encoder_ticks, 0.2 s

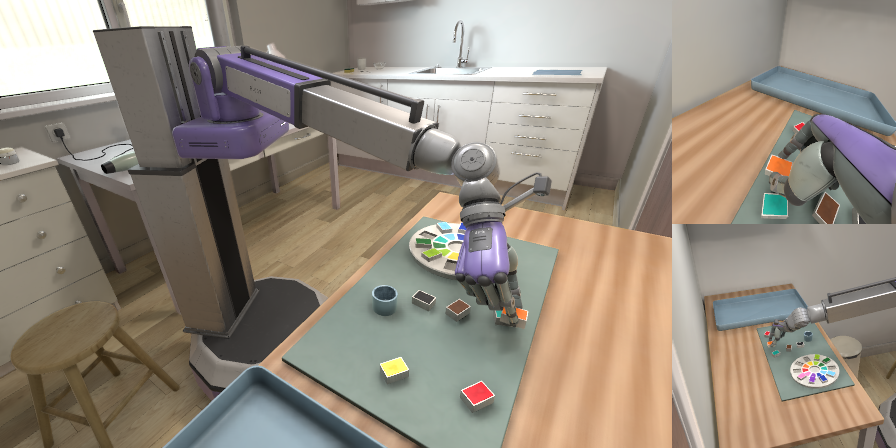R joints 31 80 266 -40 -54 105, 738 -521 865, 43 -15 -89, -35 -94 0, 3, tips 15 30 122, 16 64 122, 7 32 75, -8 29 68, -17 30 58. Torso joints 671. Base. Camera 587 -959 1245, -22 85 -48, 97 22 -6
2404,2955,266,1592,1437,3243,3,15,30,122,16,64,122,7,32,75,-8,29,68,-17,30,58,671,0,0,2048

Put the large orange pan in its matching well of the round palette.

2403,2955,266,1592,1437,3243,0,16,42,118,18,52,119,7,32,72,-8,29,65,-16,31,58,671,0,0,2048
